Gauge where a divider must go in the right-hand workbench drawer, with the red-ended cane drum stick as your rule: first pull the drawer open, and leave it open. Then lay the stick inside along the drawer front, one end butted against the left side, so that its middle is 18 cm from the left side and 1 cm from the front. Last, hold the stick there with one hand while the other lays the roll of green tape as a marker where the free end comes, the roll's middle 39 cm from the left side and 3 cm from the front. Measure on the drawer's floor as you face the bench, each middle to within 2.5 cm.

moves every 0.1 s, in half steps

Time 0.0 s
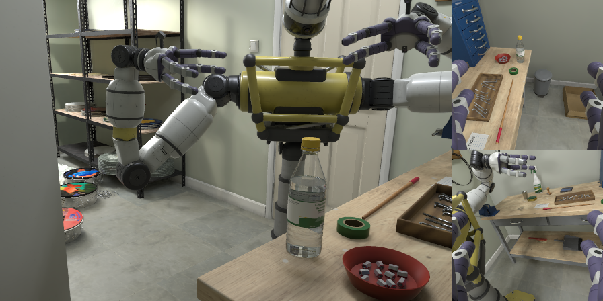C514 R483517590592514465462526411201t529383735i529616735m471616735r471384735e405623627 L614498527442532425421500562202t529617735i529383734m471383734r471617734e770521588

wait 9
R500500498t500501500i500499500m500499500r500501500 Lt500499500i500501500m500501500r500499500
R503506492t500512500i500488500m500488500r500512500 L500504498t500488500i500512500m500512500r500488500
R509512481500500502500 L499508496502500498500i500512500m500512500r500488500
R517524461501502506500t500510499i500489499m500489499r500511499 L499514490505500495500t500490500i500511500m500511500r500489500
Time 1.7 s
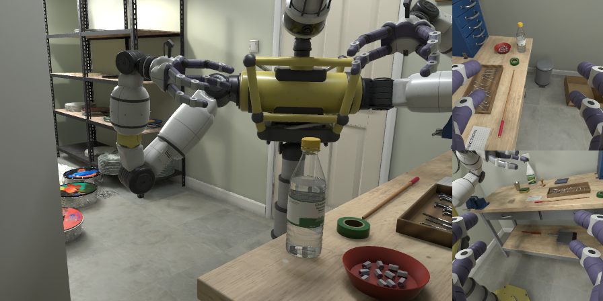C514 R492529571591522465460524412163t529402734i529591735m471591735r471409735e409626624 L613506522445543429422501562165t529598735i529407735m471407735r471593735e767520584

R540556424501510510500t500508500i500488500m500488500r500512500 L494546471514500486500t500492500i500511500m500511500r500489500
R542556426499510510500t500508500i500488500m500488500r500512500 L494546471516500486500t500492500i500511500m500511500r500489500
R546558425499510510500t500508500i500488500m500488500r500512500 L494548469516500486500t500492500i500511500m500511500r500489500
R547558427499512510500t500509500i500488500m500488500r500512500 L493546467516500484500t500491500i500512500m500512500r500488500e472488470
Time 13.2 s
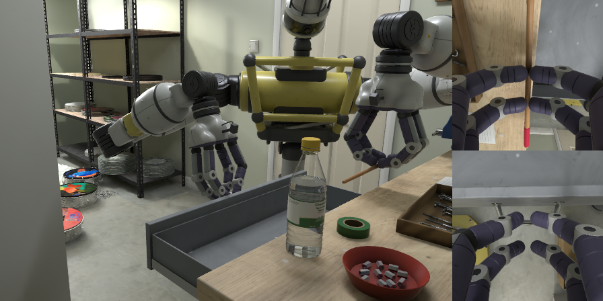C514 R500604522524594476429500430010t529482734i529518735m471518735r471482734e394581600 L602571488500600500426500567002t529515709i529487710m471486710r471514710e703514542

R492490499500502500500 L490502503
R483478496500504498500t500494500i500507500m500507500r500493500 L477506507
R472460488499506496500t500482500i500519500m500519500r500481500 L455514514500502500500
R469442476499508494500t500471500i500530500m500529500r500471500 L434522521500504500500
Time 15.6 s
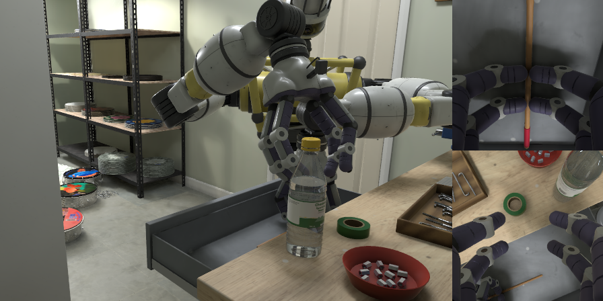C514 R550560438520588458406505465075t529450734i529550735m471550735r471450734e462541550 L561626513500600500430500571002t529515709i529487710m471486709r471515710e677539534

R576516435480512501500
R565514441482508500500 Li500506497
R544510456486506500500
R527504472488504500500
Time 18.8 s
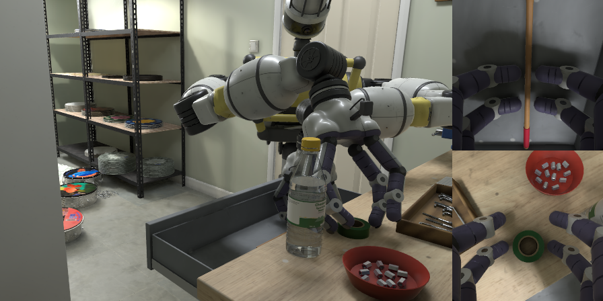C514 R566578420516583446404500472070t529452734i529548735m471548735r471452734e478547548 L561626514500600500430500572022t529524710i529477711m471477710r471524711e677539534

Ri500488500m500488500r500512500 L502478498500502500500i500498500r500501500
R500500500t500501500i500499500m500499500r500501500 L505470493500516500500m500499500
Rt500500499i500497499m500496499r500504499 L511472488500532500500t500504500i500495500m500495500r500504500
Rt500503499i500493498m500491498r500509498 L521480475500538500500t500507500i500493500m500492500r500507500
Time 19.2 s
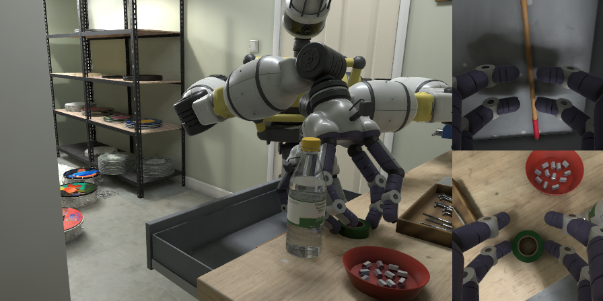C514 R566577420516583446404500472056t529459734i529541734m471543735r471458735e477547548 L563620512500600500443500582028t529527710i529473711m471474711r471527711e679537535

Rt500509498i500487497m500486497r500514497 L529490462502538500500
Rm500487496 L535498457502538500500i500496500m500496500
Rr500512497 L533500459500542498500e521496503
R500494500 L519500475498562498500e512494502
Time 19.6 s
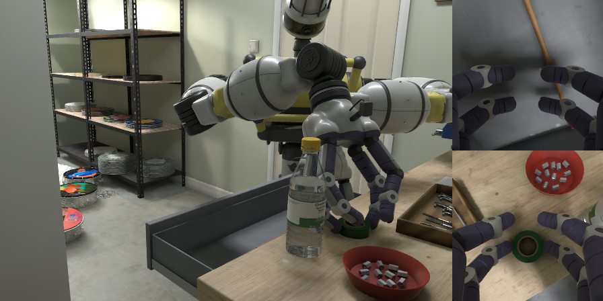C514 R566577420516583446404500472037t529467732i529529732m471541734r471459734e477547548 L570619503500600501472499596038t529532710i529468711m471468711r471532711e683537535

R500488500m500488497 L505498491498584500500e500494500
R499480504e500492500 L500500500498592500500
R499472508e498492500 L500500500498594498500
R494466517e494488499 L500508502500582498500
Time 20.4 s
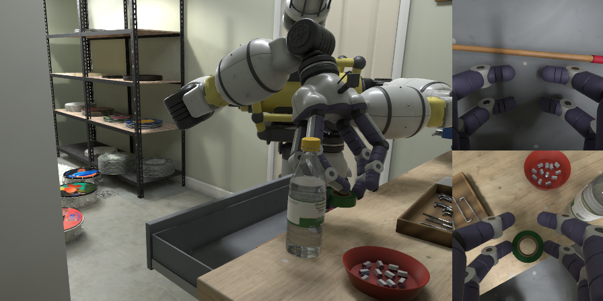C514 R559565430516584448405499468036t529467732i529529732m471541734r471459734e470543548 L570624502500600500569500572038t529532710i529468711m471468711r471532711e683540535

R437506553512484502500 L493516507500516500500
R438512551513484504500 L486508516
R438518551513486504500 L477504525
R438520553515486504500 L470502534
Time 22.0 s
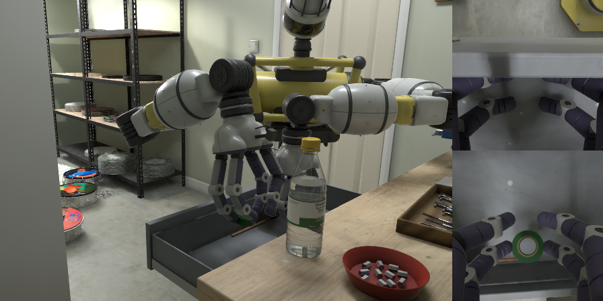C514 R517598472517596480426499433036t529467732i529529732m471541734r471459734e427562566 L551623523500600500572500569038t529532710i529468711m471468711r471532711e669540534

R472544530509492507500 L493504509
R479532521507494505500 L499508504
R486520514506496503500 L500508502
R493512507504498501500
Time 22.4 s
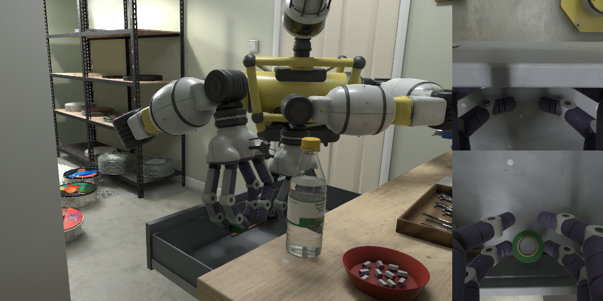C514 R512604477515598484428500430036t529467732i529529732m471541734r471459734e423565568 L551624524500600500572500569038t529532710i529468710m471468711r471532711e669540534

hold
R500502502
hold
Lt500500501
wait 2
R498498500 L500504500
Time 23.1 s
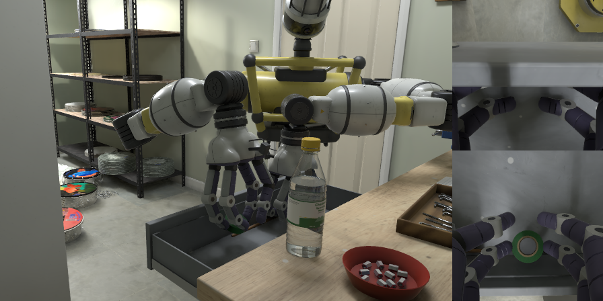C514 R512605477515598485428500430036t529467732i529529732m471541734r471459734e423565568 L551624524500600501572500569038t529532710i529468710m471468711r471532711e669540534

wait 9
Lt500501501
hold
R500502500
R498508500
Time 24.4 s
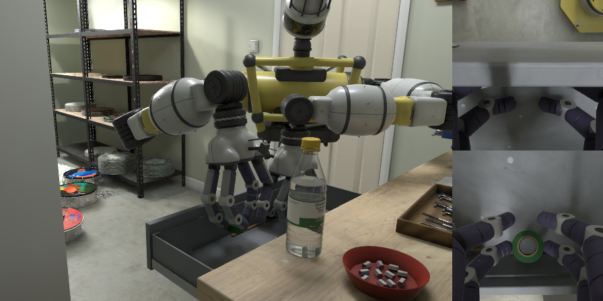C514 R512605477515598485428500430036t529467732i529529732m471541734r471459734e423565569 L551624524500600501572500569038t529532711i529468710m471468711r471532711e669540534

R497516504502500502500
R493528509 L500506500
R491538511503500504500
R491540507
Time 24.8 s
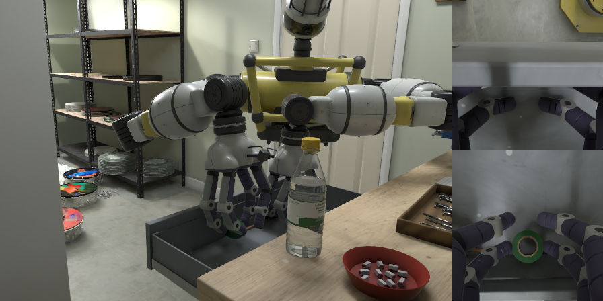C514 R511610479513598486428500430036t529467732i529529732m471541734r471459734e422567570 L551624524500600501572500569038t529532710i529468710m471468711r471532711e669540534

R494530503502500502500
R496524503 L500504500498500498500
R498524502
R500520500
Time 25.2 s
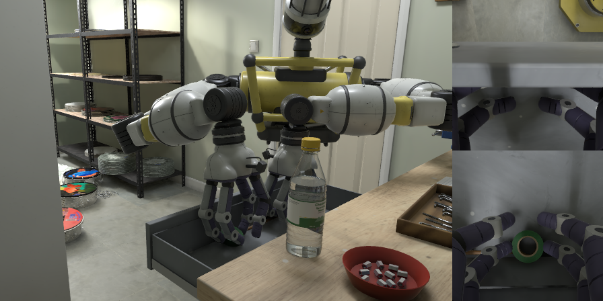C514 R510616479512598487428500430036t529467732i529529732m471541734r471459734e421569571 L551624524500600500572500569038t529532710i529468710m471468711r471532711e668540534

R500516500 Li500499501
R500510500t500497501i500504501m500492498r500508498
Rt500490502i500512502m500500499r500499500 L500506500
Rt500486502i500518503m500506501r500493501
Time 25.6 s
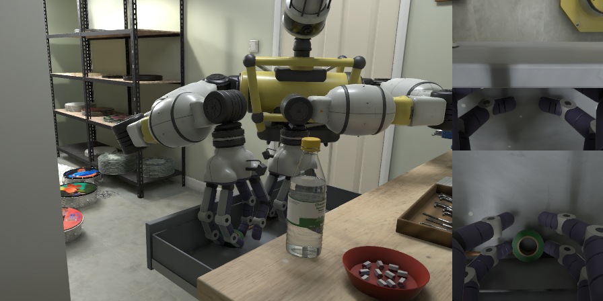C514 R510618479512598487428500430044t529463733i529533732m471542734r471459734e421570571 L551624524500600500572500569038t529532710i529468710m471468711r471532711e668540534

Rt500488501i500515502m500507501r500492501
Ri500509501m500507501r500492501
hold
Rm500502500
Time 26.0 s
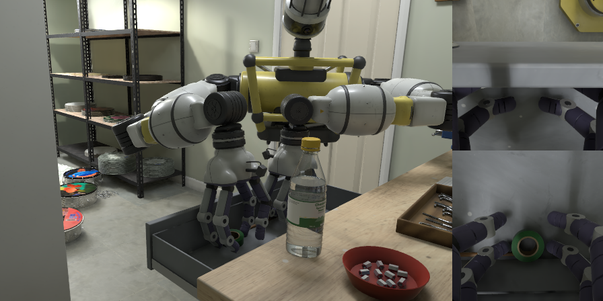C514 R510618480512598487428500430070t529451734i529547734m471549734r471452734e421570571 L551624524500600500572500569038t529532710i529468710m471468711r471532711e668540534

Rm500499500r500497500
Rm500499500r500497500
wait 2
R502490500
R502476498 L500504500
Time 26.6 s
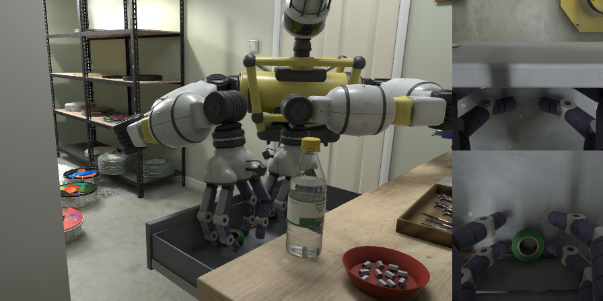C514 R510617479512598487428500430070t529451734i529548734m471549734r471449734e421570571 L551624524500600500572500569038t529532710i529468710m471468711r471532711e668540534

R501454494r500501500e511482488 L502494500
R501438490r500502500e514474484 L502480498
R498420484e515454480 L506458497
R491406481t500494500i500507500m500507500r500495500e506420481 L510438499i500501500
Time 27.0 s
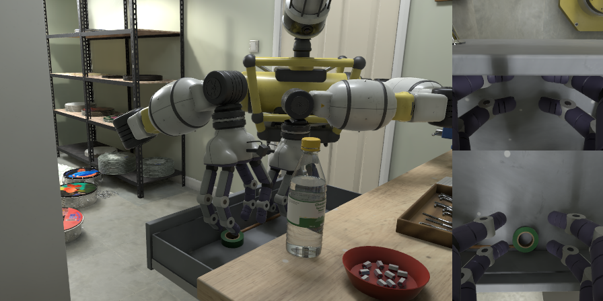C514 R510603477513598487428500430071t529451734i529548734m471549734r471451734e423564568 L552618524500600500572500569039t529532711i529468711m471468711r471532711e669538534

R485396480498500500500t500491500i500510500m500509500r500491500e496414488 L518416500t500500499
R479396483494500501500r500492500e491420495 L525408503t500504500i500495501m500494501r500506501
R470402486490500499500e482436504 L531402504498500502500t500507511i500488520m500488520r500512520
R464400491486500500500m500502500 L535398507493500505500t500524524i500475524m500475524r500525524
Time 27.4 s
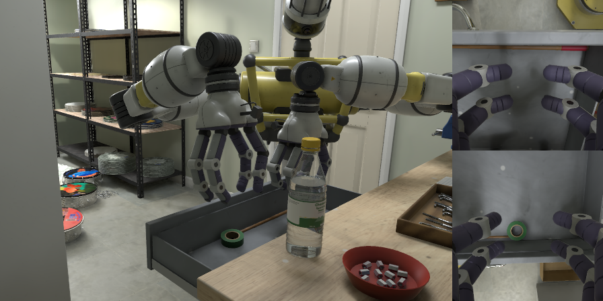C514 R504580473512598482428496430088t529443734i529557734m471557734r471443734e421547567 L557598524498600498572503569054t529538718i529459723m471458723r471542723e674527535

R467412496486500498500 L536398513487500510500i500480518r500520518
R471426494488500500500 L536404515483500512500t500515511i500488506e567446517
R477450495492500501500 L536412513483500512500t500508504
R488468498496500501500 L532422514485500510500t500502499
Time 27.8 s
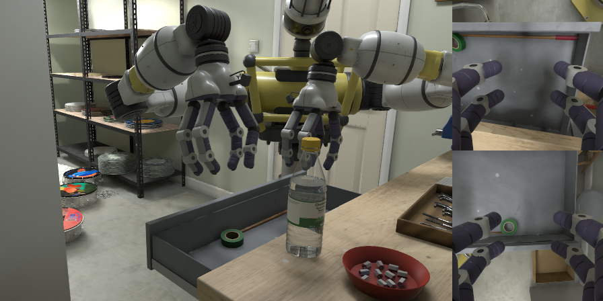C514 R499566472513596474429491431089t529443734i529557734m471557734r471443734e417540570 L564577527488598484571520568091t529559736i529442735m471442735r471557734e689517538

R494488499 L521448509491500505500
L512470502496500503500
L504488501t500499500
hold
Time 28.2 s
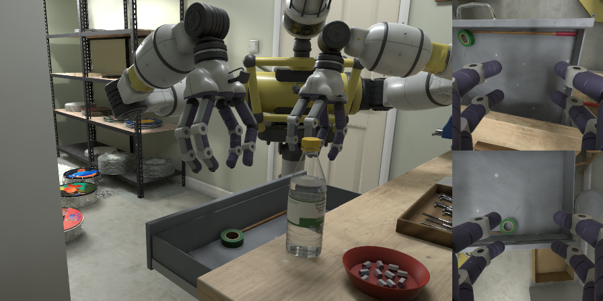C514 R498565472513596474429491431089t529443734i529557734m471557734r471443734e416539570 L567571528485597480570524567090t529558735i529442735m471442735r471557734e695513540

L500502500
L500500500500500500500
L500500500
hold
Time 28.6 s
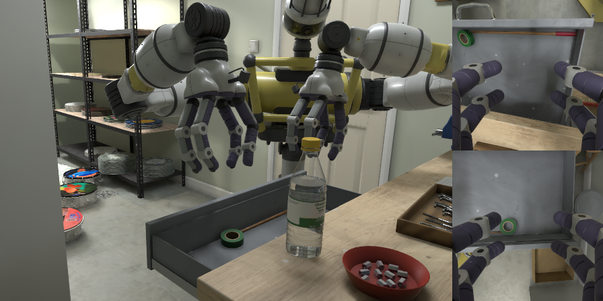C514 R498565472513596474429491431089t529443734i529557734m471557734r471443734e417539570 L567571528485597480570524567090t529558735i529442735m471442735r471557734e694513540

hold
hold
hold
hold
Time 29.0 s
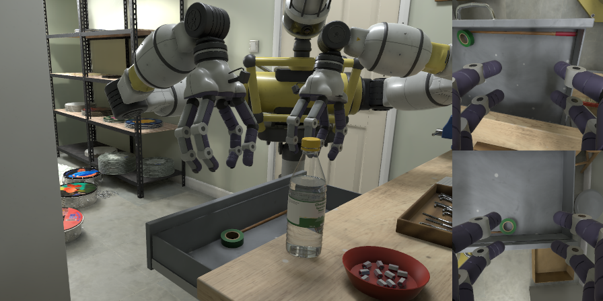C514 R498565472513596474429491431089t529443734i529557734m471557734r471443734e417539570 L567571528486597480570524567090t529558735i529442735m471442735r471557734e694513540

hold
hold
hold
hold
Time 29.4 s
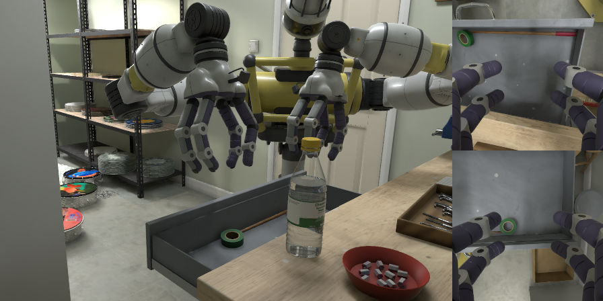C514 R498565472513596474429491431089t529443734i529557734m471557734r471443734e417539570 L567571528486597480570524567090t529558735i529442735m471442735r471557734e694513540

done
